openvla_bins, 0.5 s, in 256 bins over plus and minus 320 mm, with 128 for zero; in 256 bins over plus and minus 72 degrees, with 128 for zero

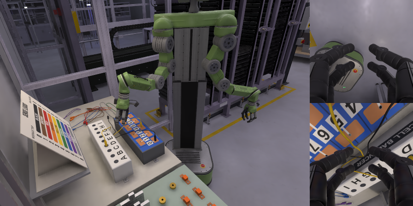R -198 107 1090, -14 92 36, -9 35 -93, 25, tips 18 -21 147, 18 20 147, -18 20 147, -18 -21 147. L 783 139 1537, 7 87 49, 38 43 -82, 24, tips 18 20 146, 18 -20 147, -18 -20 147, -18 20 147. Base. Camera 1586, -6 -87 -49

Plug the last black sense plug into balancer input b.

108 113 154 132 169 136 51 128 128 128 128 128 128 128 128 128 128 128 128 128 128 128 128 128 128 47 128 128 128 128 128 128 128 128 128 128 128 128 128 128 128
